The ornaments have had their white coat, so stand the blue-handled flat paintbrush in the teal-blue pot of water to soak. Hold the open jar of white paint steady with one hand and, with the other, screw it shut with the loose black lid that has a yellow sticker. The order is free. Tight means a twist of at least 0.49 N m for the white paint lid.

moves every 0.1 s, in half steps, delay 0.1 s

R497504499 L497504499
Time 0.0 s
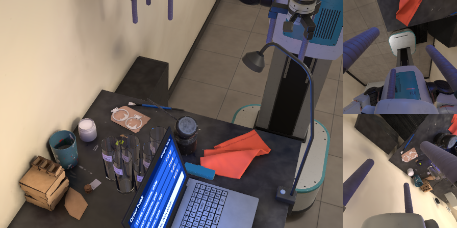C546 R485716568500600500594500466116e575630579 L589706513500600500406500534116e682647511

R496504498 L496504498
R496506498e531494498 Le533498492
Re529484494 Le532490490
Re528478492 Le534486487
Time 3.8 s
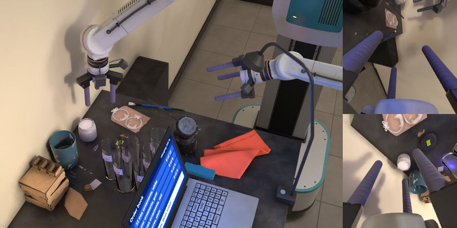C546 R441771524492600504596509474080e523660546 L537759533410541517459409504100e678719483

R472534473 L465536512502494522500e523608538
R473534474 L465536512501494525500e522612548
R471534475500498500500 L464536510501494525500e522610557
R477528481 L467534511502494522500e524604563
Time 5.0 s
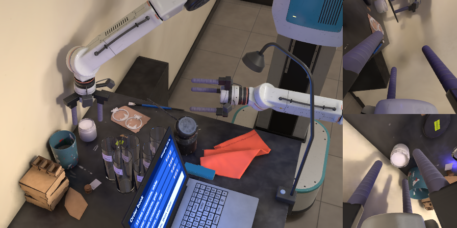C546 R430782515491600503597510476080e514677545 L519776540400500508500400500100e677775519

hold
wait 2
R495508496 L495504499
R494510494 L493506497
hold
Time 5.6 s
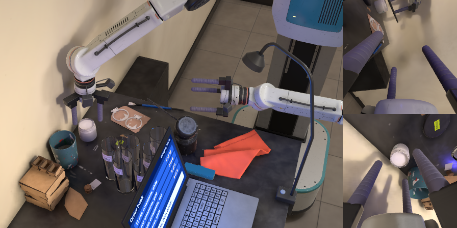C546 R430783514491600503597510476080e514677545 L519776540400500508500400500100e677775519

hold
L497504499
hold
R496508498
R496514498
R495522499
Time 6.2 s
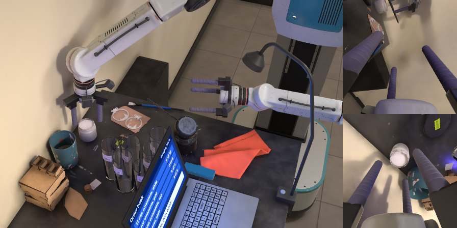C546 R430783514491600503597510476080e514678545 L519777540400500508500400500100e676775519

R495530499
R496538500
R494542501
R493544500e517510485
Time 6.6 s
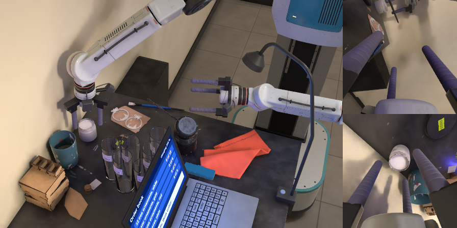C546 R430788515491600504597510476080e512681545 L519777540400500508500400500100e676775519

R495542499
R493534497
R495524499
R496518498
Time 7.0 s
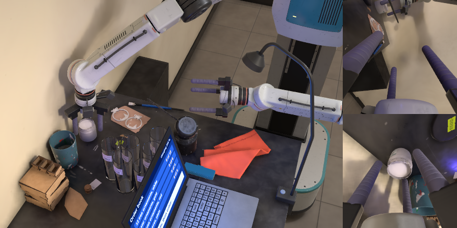C546 R429796515491600504597510476080e511688545 L519777539400500508500400500100e676775519

hold
hold
R498504497500498500465
hold
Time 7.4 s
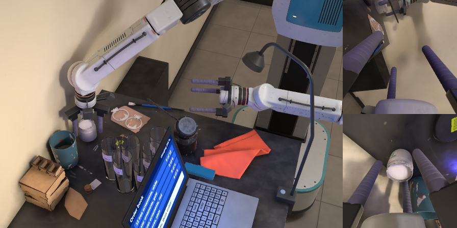C546 R429798515491600503597510476080e511689545 L519777539400500508500400500100e676775519

R496506498500500500500
R496506498
hold
R496502498
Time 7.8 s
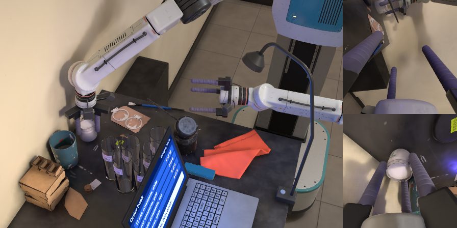C546 R429798515491599503597510477059e511688545 L519777539400500508500400500100e676775519

R496494498
R502482499
R509472504
R523464514
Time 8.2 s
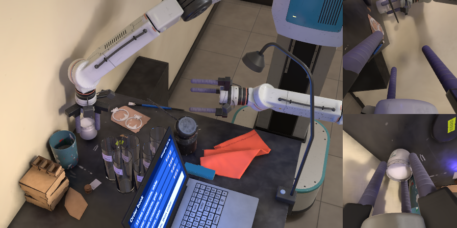C546 R430794515490599503597510477059e512686545 L519777539400500508500400500100e676775519

R539462526
R553462534502498499500e569412482
R560462541
R564464545502498499500
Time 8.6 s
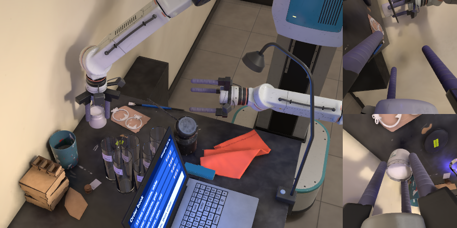C546 R440785522490599503597510478059e519672543 L519777539400500508500400500100e676775519

R565464547
R566466549502498499500
R565466547e576426506
R567466546502496496500e580432508
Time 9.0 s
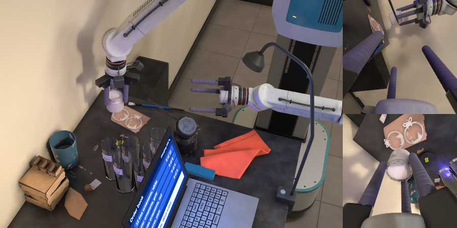C546 R455777533489599503597511479059e530654545 L519777540400500508500400500100e676775519

R568468543
R572472538502498499500
R576476534
R581482522 L491504501
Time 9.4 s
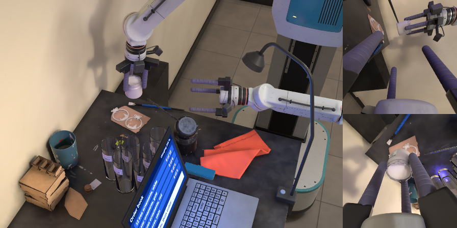C546 R471769542490599503598511481059e543641549 L519777540400500508500400500100e676775519

R582488509501504497500e599464506 L479504501
R578496498e599476499 L463504501
R572504487500504500500e586480504 L447504501
R555508483500506500500e564480513 L432504503
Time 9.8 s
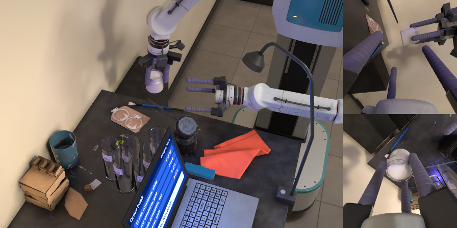C546 R490766544490599504597511479059e557634551 L513777540400500508500400500100e672775520

R534506487 L424504506
R515506491 L427504506
L435504504
R500502496499500498500 L450504502
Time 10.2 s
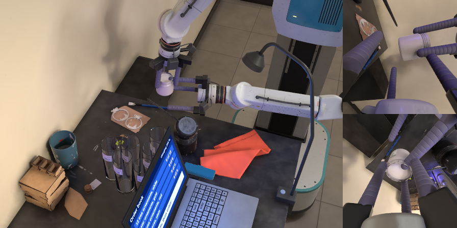C546 R497767542490599504597511477059e563632552 L498776542400500508500400500100e657774524

R498502497 L466504502
L482504501
L493504500
hold
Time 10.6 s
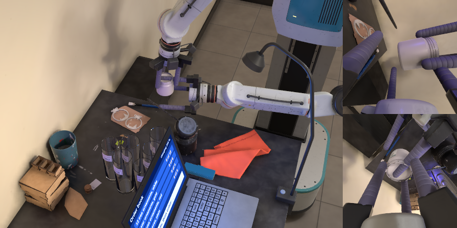C546 R497767542490599503597510477059e562631553 L492776542400500508500400500100e650773527

hold
hold
hold
L495506499
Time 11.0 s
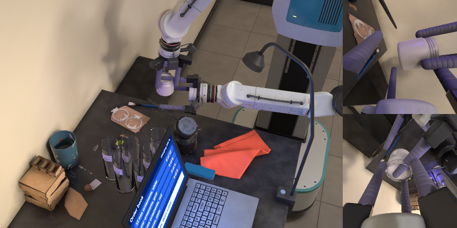C546 R497767542490599503597510477059e562631553 L492776542400500508500400500100e650772527

hold
L496504498
L496504498500500500460
L496504498500500500460
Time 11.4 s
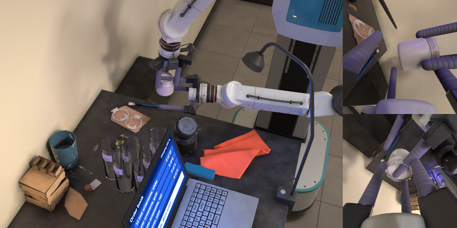C546 R497767542490599503597510477059e562631553 L492776542400500508500400500100e650772527

L496504498500500500460
L496504498500500500460
L497504499500500500473
hold
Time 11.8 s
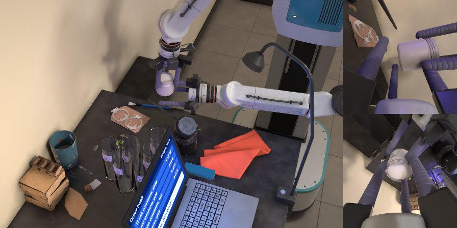C546 R497767542490599504597510477059e562632553 L491776542400500508500400500071e649773527

hold
hold
hold
hold
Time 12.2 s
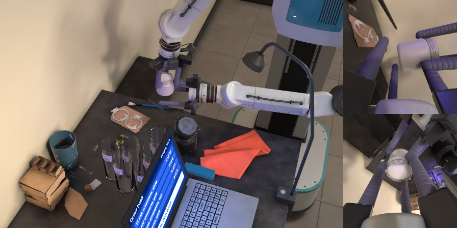C546 R497767542490599504597510477059e562631553 L492776542400500508500400500071e649773527

hold
hold
hold
hold
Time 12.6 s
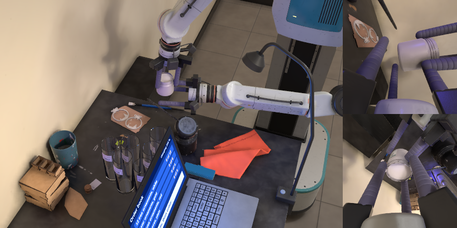C546 R497767542490599504597510477059e562632553 L492776542400500508500400500071e649773527

hold
hold
hold
hold
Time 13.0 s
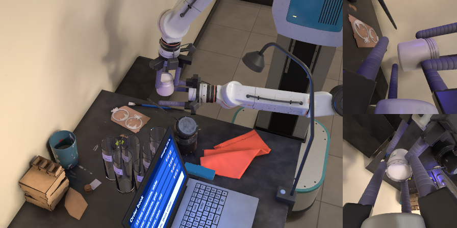C546 R497767542490599504597510477059e562632553 L492776542400500508500400500071e649773527

hold
hold
hold
hold
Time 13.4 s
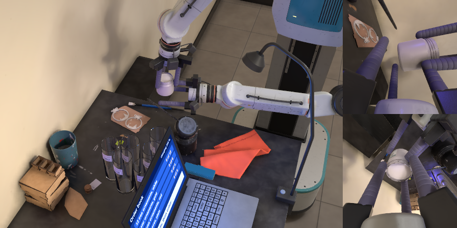C546 R497767542490599504597510477059e562632553 L492776542400500508500400500071e649773527

hold
hold
hold
hold
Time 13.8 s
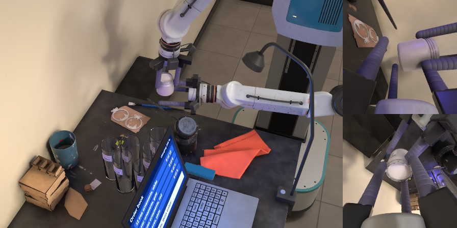C546 R497767542490599504597510477059e562632553 L492776542400500508500400500071e649773527

hold
hold
hold
hold
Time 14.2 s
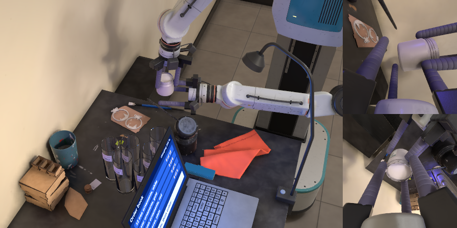C546 R497767542490599504597510477059e562632553 L492776542400500508500400500071e649773527

hold
hold
hold
hold
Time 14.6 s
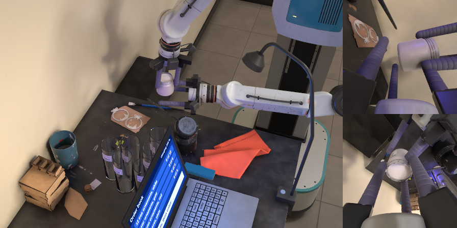C546 R497767542490599504597510477059e562632553 L492776542400500508500400500071e649773527

hold
hold
hold
hold
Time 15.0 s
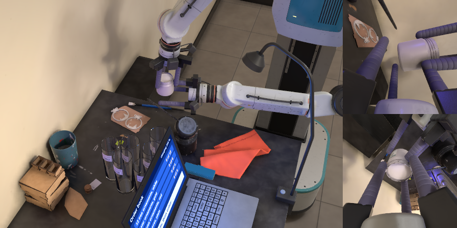C546 R497767542490599504597510477059e562632553 L492776542400500508500400500071e649773527

hold
hold
hold
hold
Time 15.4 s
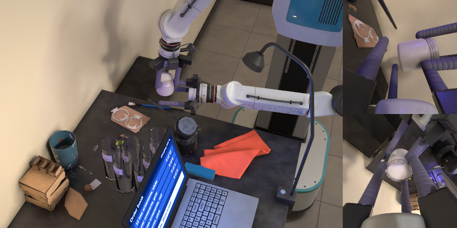C546 R497767542490599504597510477059e562632553 L492776542400500508500400500071e649773527

hold
hold
hold
hold
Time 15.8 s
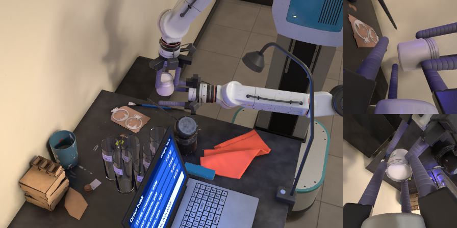C546 R497767542490599504597510477059e562632553 L492776542400500508500400500071e649773527

hold
hold
hold
hold
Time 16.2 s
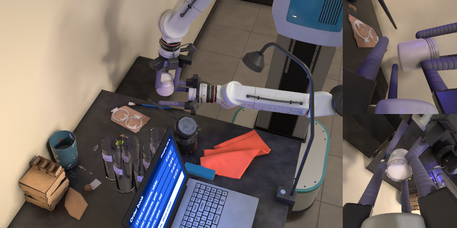C546 R497767542490599504597510477059e562632553 L492776542400500508500400500071e649773527

R498504497500500500519
hold
hold
R497504499
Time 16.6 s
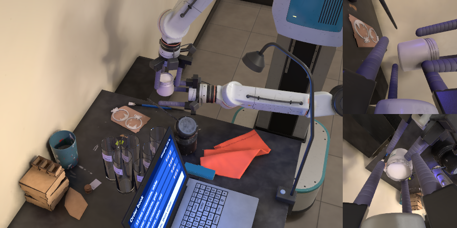C546 R497767541490599504597511477078e563632552 L492777542400500508500400500071e650773527

R497502499
R499496498
R499486498e534482517
R498472497e535474528
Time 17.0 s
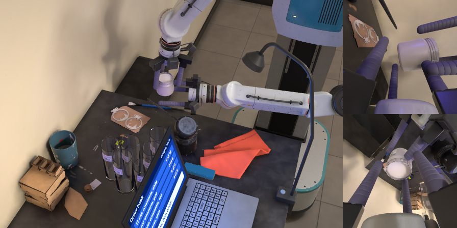C546 R497766541490599504597511477078e563631553 L492776542400500508500400500071e650773527

R496462493499498498504
R484458481501494497500
R471462466502488496500 L496504498
R452480452501480495500
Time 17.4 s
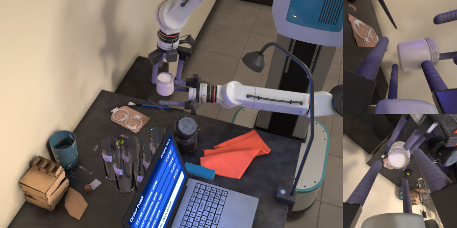C546 R495756539491600503598510480082e565627558 L492776542400500508500400500071e650773527

R439504445500472493500
R433530442500464493500
R433548442500460496500e446536476
R439562445498460497500e449544473
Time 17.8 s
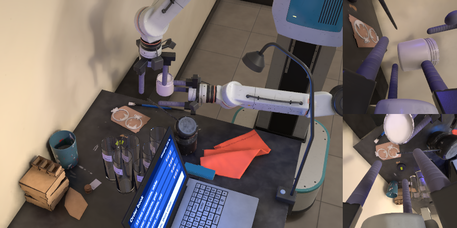C546 R482758527495600503600505504082e552631556 L491776542400500508500400500071e649773527

R445570447498460497500
R447576450499460498500
R448580452499462498500
R451582453498462497500
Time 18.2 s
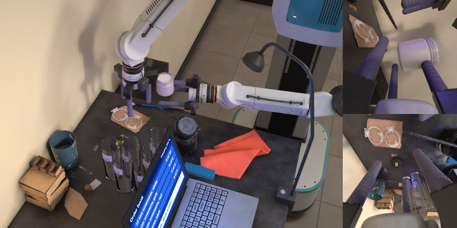C546 R470773516498600502594502534082e534644551 L491776542400500508500400500071e650773527

R453584453498462497500
R459580459497466499500e472564477
R467572464497472499500
R476554472497480499500
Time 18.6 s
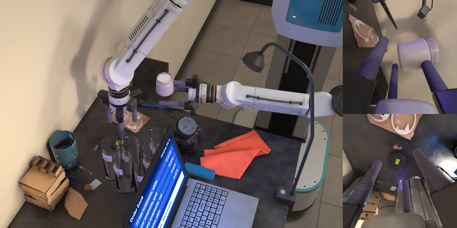C546 R460790507500600501582500558082e520662547 L491777542400500508500400500071e650773527

R484536481497486499500
R492520491
R497510495500498500500
R500504496
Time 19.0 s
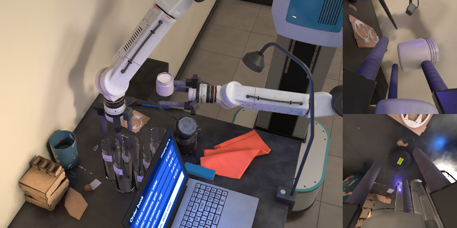C546 R457796505500600500576500564082e516670546 L491776542400500508500400500071e650773527

hold
hold
hold
hold
